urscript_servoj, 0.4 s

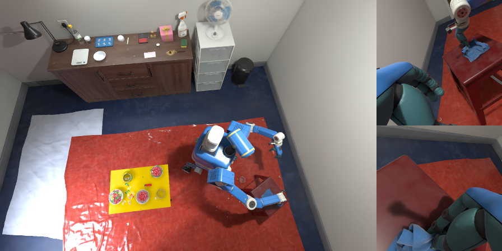R joints 63 25 -63 52 49 -72 72, 700 -128 5, -24 14 -96, 82 -49 -27, 0, tips 8 37 124, 22 44 123, 4 53 127. L joints 18 39 9 122 65 -98 5, 486 243 207, -10 -18 -98, -87 50 0, 52, tips 15 -13 124, 21 -80 125, 4 -80 125. Torso joints 272. Base. Camera -135 -396 1821, -15 32 -94, 90 43 0
servoj([1.1040, 0.4407, -1.0999, 0.9031, 0.8537, -1.2563, 1.2575]) # right
rq_move(255) # right
set_thumb([0.008, 0.037, 0.124]) # right
set_index([0.022, 0.044, 0.123]) # right
set_middle([0.004, 0.053, 0.127]) # right
servoj([0.3160, 0.6849, 0.1491, 2.1259, 1.1427, -1.7114, 0.0959]) # left
rq_move(118) # left
set_thumb([0.015, -0.013, 0.124]) # left
set_index([0.021, -0.080, 0.125]) # left
set_middle([0.004, -0.080, 0.125]) # left
set_torso([0.272])
set_base([0.000, 0.000, 0.0000])

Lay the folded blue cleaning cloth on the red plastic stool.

servoj([1.1237, 0.4857, -1.0778, 0.9756, 0.8635, -1.3139, 1.2629]) # right
rq_move(90) # right
set_thumb([0.016, 0.008, 0.125]) # right
set_index([0.021, 0.085, 0.125]) # right
set_middle([0.004, 0.085, 0.125]) # right
rq_move(117) # left
set_index([0.021, -0.080, 0.126]) # left
set_base([0.000, 0.000, -0.0002])
